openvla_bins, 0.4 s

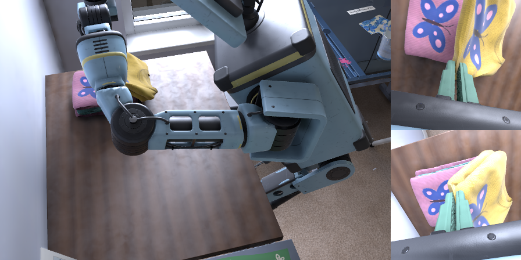R -289 -287 1293, 0 66 75, 98 -15 13, 4. L -259 -182 1204, -6 43 90, 98 -15 14, 6. Base. Camera 985, 0 -65 -76

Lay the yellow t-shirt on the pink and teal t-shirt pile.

113 140 136 128 128 128 1 113 139 136 126 128 128 17 128 128 128
